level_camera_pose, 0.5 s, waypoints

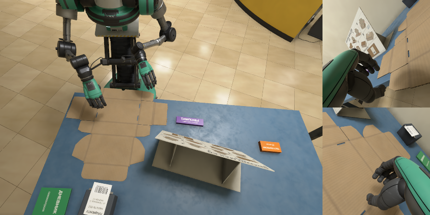R -276 761 501, 9 99 5, 38 1 -92, 35, tips 15 22 124, 21 72 126, 4 72 125, -12 72 122, -28 75 109. L -40 787 632, 35 85 -41, -16 48 86, 35, tips 16 -25 123, 21 -74 125, 4 -76 125, -12 -76 122, -27 -78 109. Base. Camera 1631, 4 85 52, 100 -4 0
R431690375509599505538501408035t500500500i500500500m500500500r500500500l500500500 L490697408535585459484548586035t500500500i500500500m500500500r500500500l500500500 B500500500

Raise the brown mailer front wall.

R438695370512599508554500416019t501513497i500490498m500494498r500497500l500497500 L469707412507568427494574567040t499505501i500499500m500502500r500501500l500501500
